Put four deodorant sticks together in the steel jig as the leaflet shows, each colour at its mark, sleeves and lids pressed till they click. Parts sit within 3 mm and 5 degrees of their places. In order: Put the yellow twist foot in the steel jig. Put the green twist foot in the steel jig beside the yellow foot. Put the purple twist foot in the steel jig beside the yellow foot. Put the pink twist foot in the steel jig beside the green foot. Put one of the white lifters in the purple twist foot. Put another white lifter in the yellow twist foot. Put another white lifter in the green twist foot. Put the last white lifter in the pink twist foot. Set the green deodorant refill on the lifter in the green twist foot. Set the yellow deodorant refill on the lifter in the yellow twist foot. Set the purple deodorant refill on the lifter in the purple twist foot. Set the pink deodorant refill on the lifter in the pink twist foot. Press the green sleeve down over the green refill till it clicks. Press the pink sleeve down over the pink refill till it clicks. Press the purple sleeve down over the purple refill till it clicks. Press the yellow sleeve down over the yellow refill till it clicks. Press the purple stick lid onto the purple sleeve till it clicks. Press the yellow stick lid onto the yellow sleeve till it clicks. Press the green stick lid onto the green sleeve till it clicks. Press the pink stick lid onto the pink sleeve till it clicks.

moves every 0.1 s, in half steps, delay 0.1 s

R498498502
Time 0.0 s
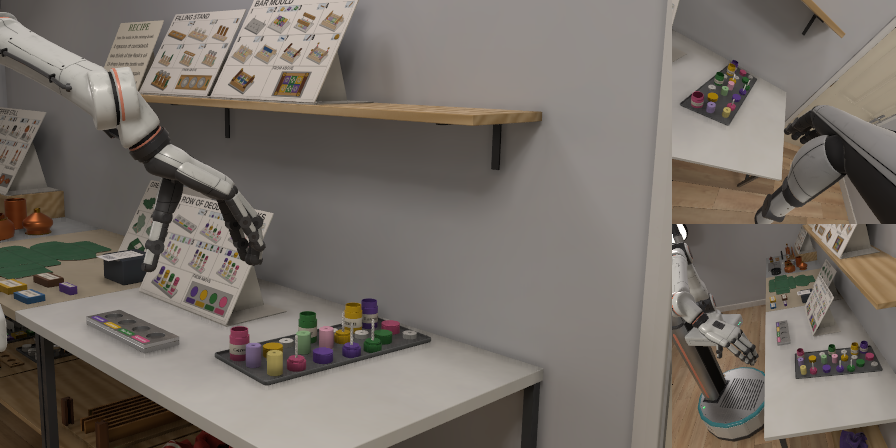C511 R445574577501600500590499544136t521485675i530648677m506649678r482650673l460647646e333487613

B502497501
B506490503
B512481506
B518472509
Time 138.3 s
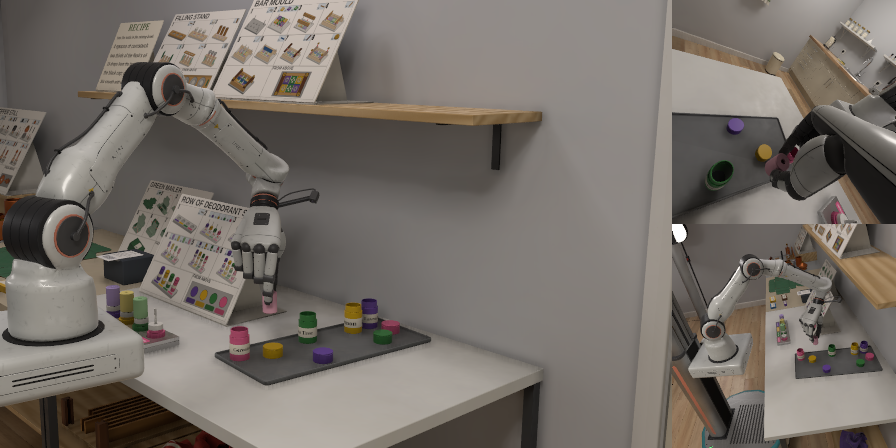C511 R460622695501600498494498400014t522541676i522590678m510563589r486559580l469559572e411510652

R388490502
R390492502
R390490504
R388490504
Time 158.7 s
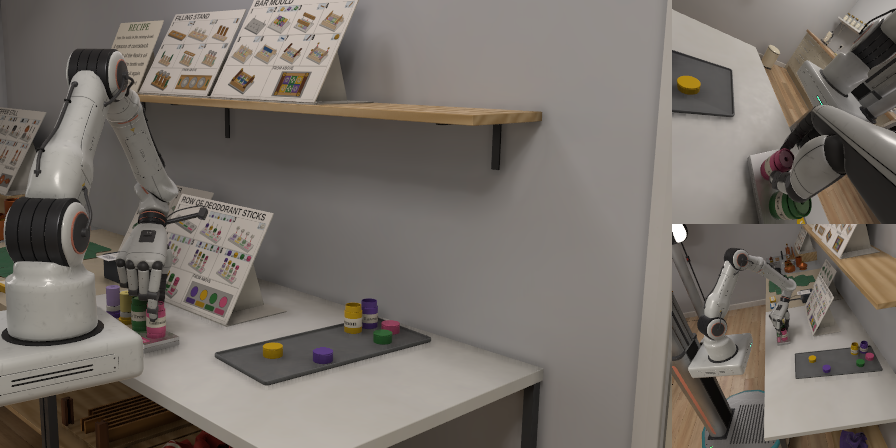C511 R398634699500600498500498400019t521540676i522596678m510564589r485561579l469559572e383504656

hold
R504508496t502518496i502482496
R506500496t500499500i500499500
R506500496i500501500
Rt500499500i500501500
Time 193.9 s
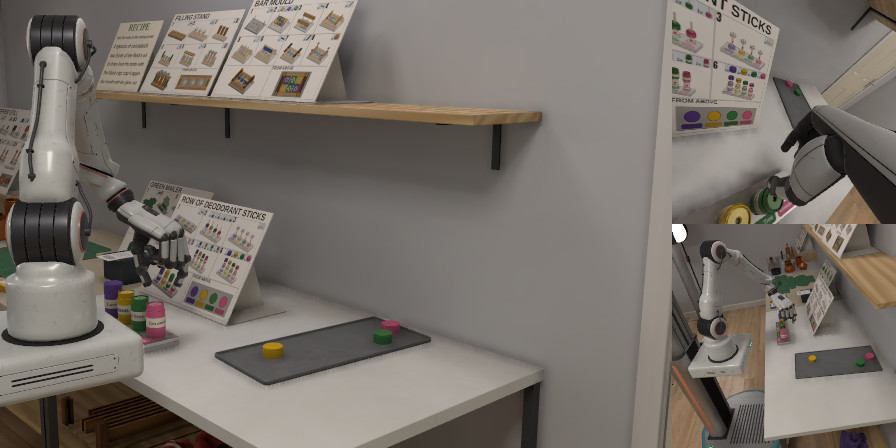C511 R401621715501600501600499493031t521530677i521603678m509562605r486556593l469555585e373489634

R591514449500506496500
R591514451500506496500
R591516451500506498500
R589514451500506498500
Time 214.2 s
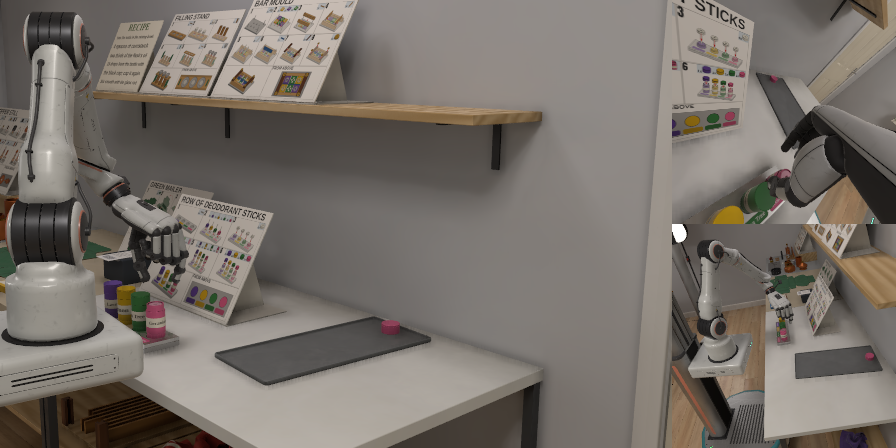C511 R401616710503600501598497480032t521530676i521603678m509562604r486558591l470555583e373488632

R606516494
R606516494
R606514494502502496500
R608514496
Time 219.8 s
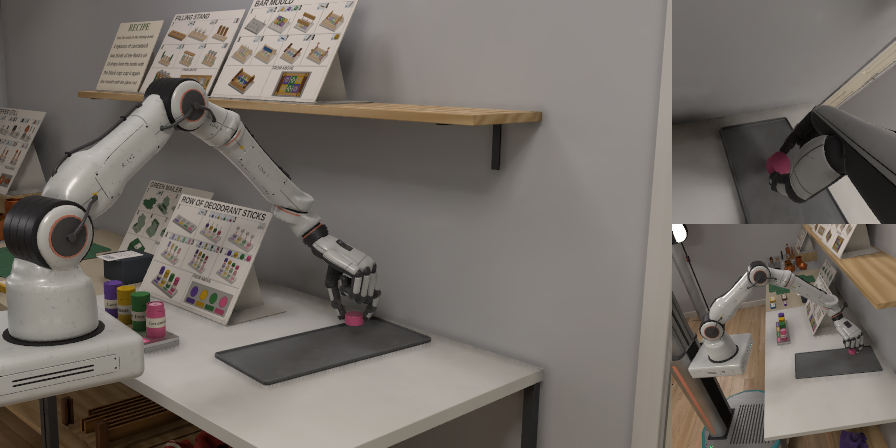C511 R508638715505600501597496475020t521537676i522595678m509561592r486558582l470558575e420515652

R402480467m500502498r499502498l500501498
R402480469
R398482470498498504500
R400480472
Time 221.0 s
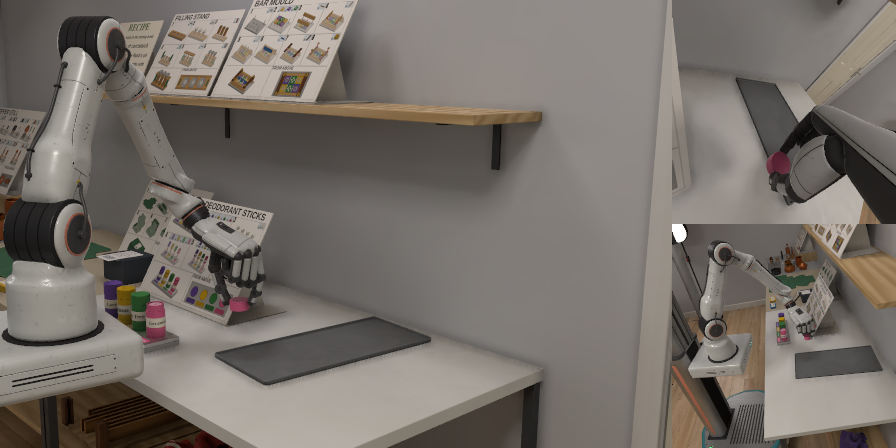C511 R442626701505600501598496478021t521537676i522595678m509563590r486560580l469559572e387489633

R397480494
R395482494498498504500
R398482496
R402484495
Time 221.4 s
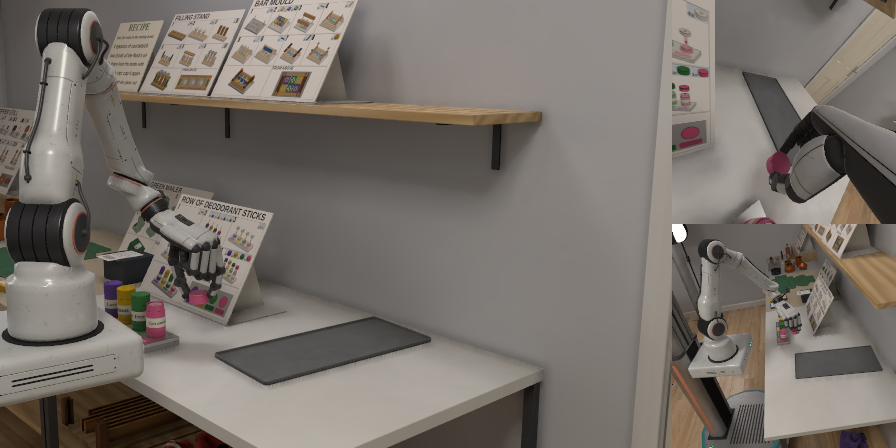C511 R419622700504600501598496479021t521537676i522595678m509563590r486560580l469559572e378486628

R414488495
R430496496498498504500
R454504499
R476508499
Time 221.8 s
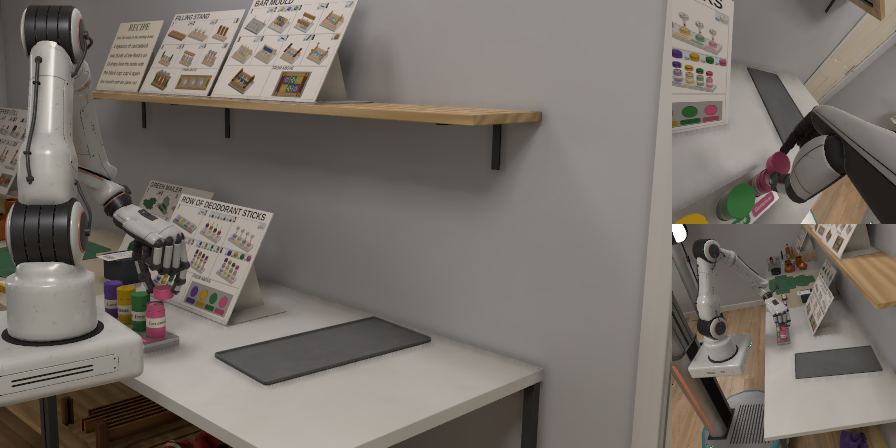C511 R401620699504600501598496480021t521537676i522595678m509563590r486560580l469559572e373485626

R490506499
hold
hold
hold
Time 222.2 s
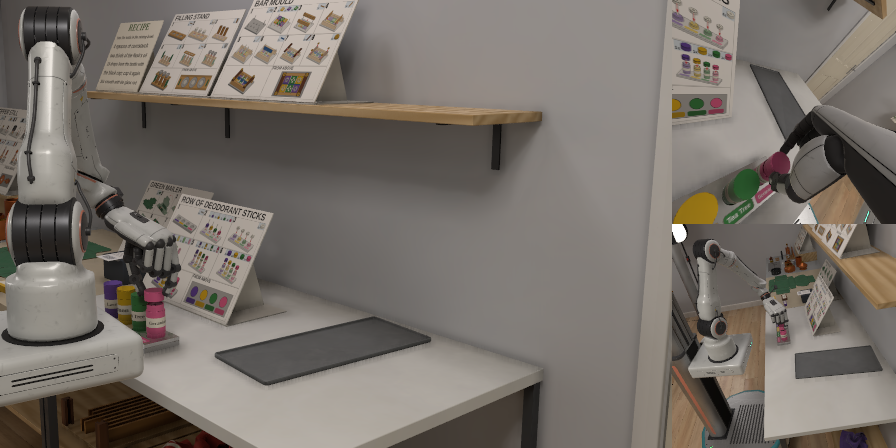C511 R397621699503600500598497480021t521537676i522595678m509563590r486560580l469559572e372486627

hold
R502506498502500500500t503528492i504473491
R504512498t503530491i504471490r500501499
R502516496t503531491i504470490m500501499
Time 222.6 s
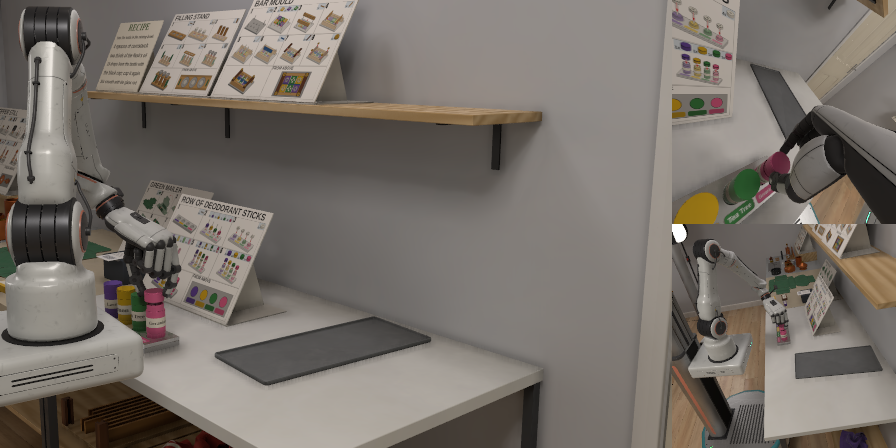C511 R397622699503600501598497480021t522537676i522595678m509563590r486560580l469559572e372486627

R502514498
R500516498
R500522496
R500520498
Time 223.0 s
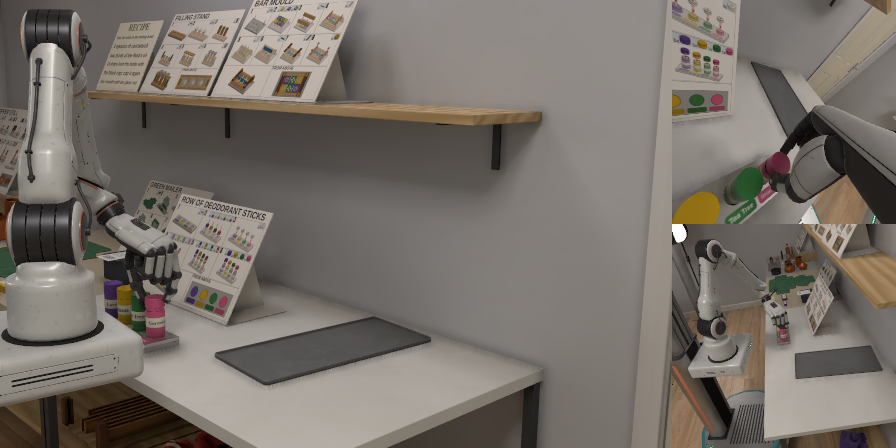C511 R397626699503600501598497480022t521537676i522594677m509564589r486561579l469559572e372487630

R502514500
R502512498
hold
hold
R502504500500500500500t503523494i504478494
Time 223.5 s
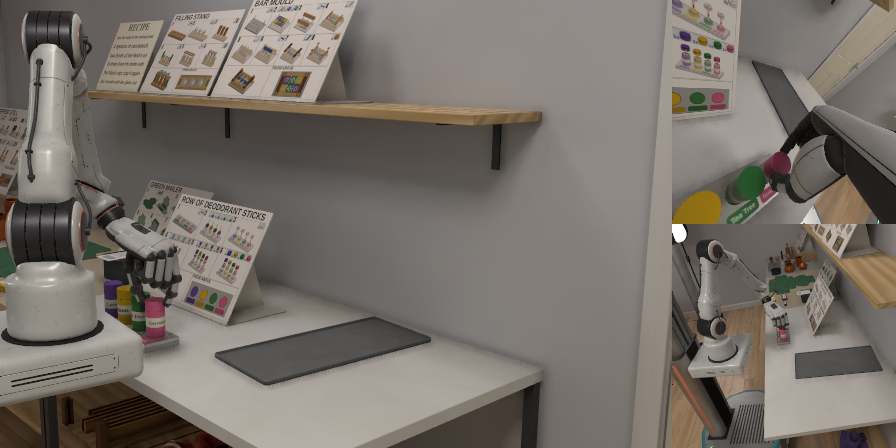C511 R397627699503600501598498480021t521537676i521595677m509564589r486561579l469559572e371487631

R504500500t501508498i501492498
R504500500t500499500i500501500
R502500500t500499500
Rt500499500i500502500
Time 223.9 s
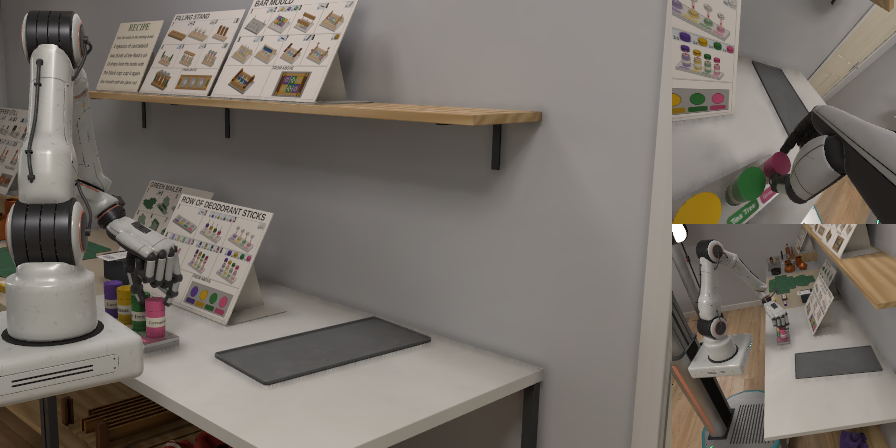C511 R398627699503600501598498480023t521536676i521596678m509564589r486561579l469559572e372487631

R502498498t500498500i500502500
R502496498t500494500i500506500m500499503r500499502l500499502
R502490498t501488500i500512500m500499508
R500472498t501488500i500513500m500499508r500497509l501497508
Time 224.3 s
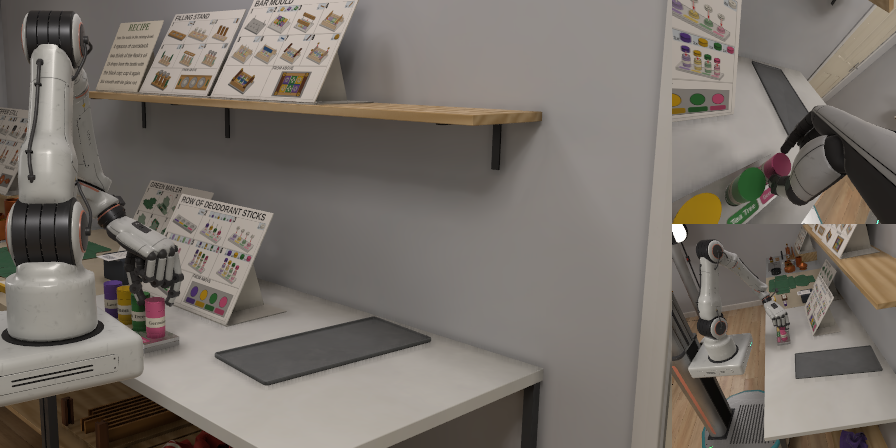C511 R398627699503600501598497480030t521531676i521601678m509564590r486560580l469558573e372487631

R500448498m500500509r500498506l501498505
R500422496m500499508l502497505
R499406490m500499507r500500503l501498504
R495404476
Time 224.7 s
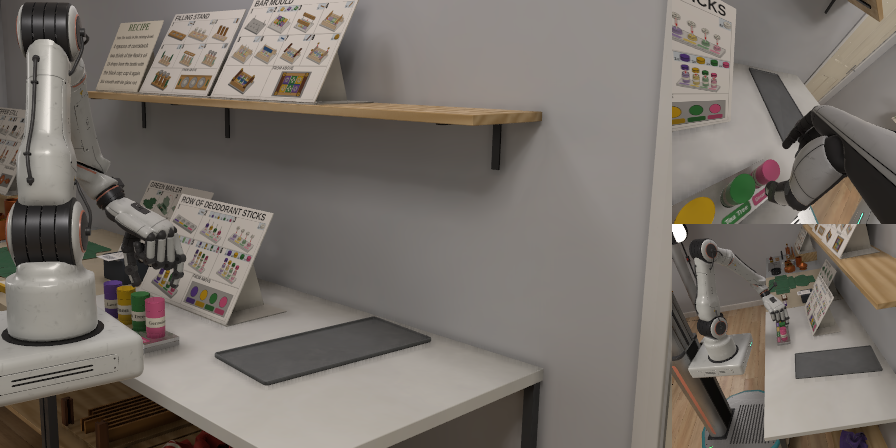C511 R398613699503600502598498480045t522521676i521612678m509563602r486558587l470555579e373484623

R490412461r500500503
R487430455m500500501r500500503l500501502
R488448457r500500503
R490466467r500500503
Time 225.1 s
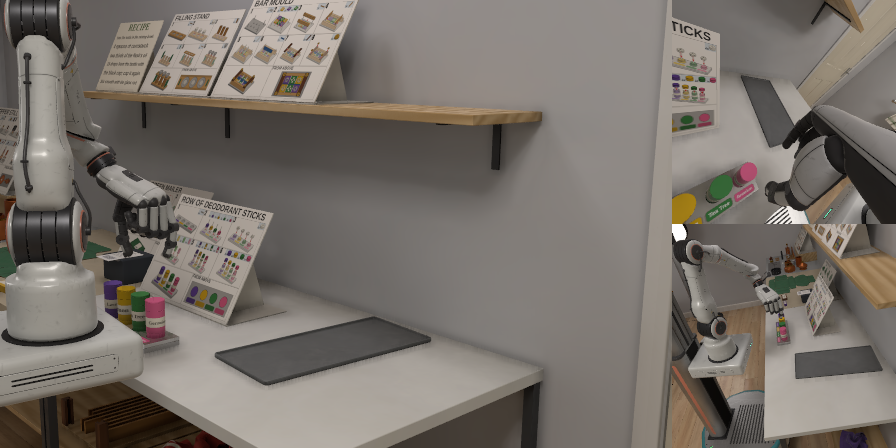C511 R395596691503600502598498480045t521521676i521612678m509562605r486558591l470554583e375481605

R495480478l501501501
R497492490
R500498496
hold
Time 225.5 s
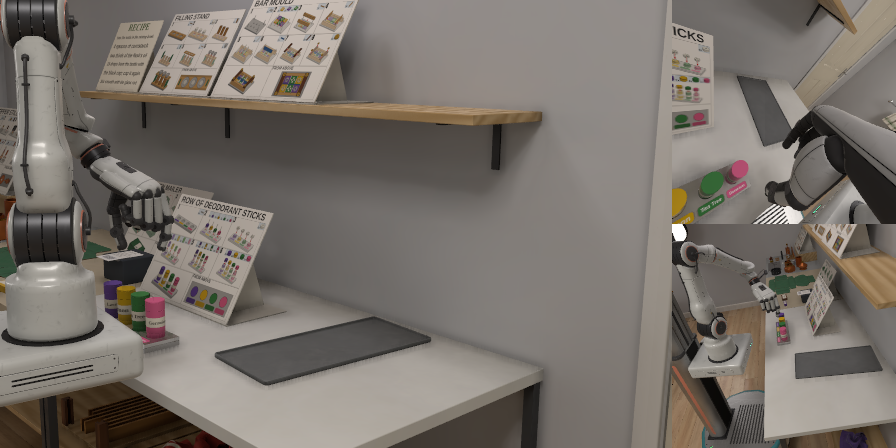C511 R394592687503600502598498480045t521521676i521612678m509562605r486558594l470556584e376480598

hold
hold
hold
hold
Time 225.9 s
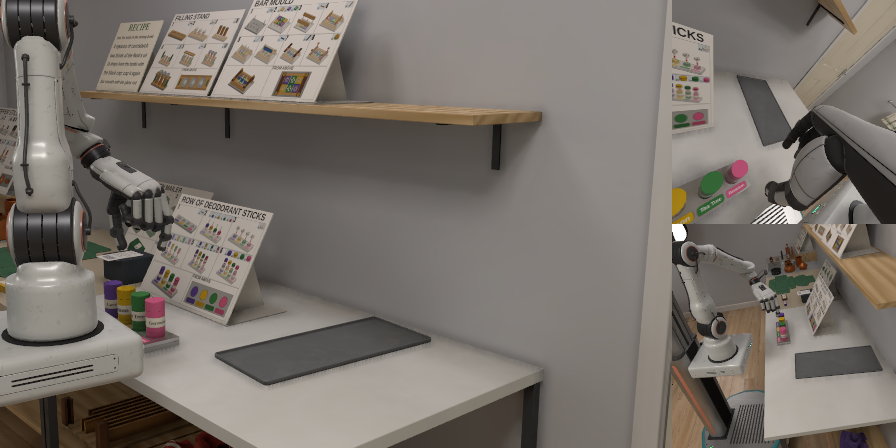C511 R394592687503600501598498480045t521521676i521612678m509562605r486558594l470556584e376480598

hold
hold
hold
hold
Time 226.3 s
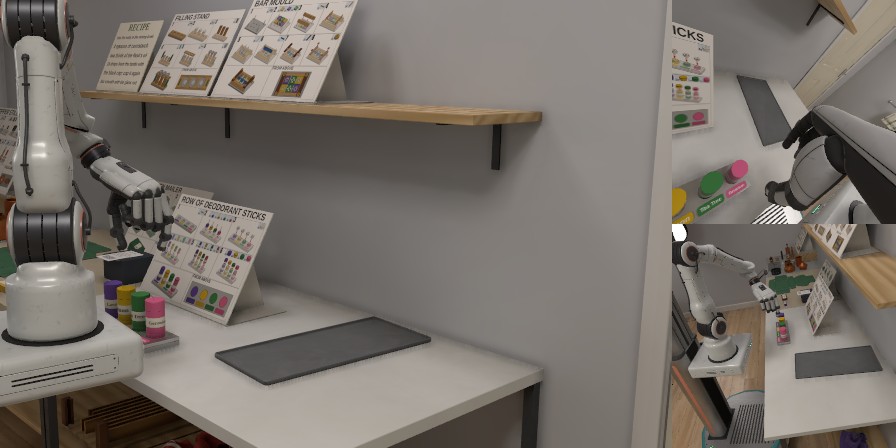C511 R394592687503600501598498480045t521521676i521612678m509562605r486558594l470556584e376480599

done
